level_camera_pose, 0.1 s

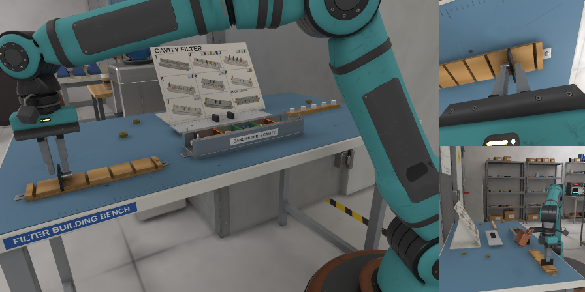R -348 244 552, 0 100 0, -88 0 -48, 15. Camera 295, -1 36 93, 100 4 0
R413561388500600500412500452015

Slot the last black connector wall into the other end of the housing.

R413561388500600500412500452000
